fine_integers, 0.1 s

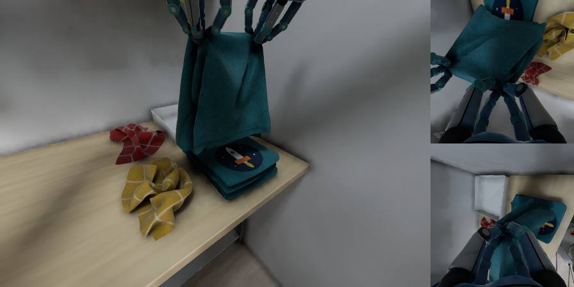R 552 -44 1130, 53 31 -79, -84 7 -54, 1, tips 0 -5 124, 9 0 124, 0 9 124, -11 0 124. L 450 58 1129, 61 6 -79, -79 -2 -61, 4, tips 0 5 123, 12 0 122, 0 -12 121, -4 0 124. Base. Head 5 32. Camera 166 8 1110, 84 7 -53, 9 -100 0
55203,-4413,113037,-17822,17375,-2262,123,0,-539,12430,916,0,12436,0,924,12404,-1089,0,12449,45037,5782,112898,-18559,17888,-5777,376,0,512,12309,1159,0,12242,0,-1205,12080,-400,0,12432,0,0,0,882,5584

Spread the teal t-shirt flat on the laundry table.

56788,-3884,113194,-17540,17408,-2376,0,0,2545,9884,-3001,0,8650,0,-3010,8683,2986,0,8682,46799,6539,113064,-18274,17876,-5745,0,0,-2264,10029,-2447,0,9072,0,2045,9425,3354,0,8439,-4,0,-1,881,5582
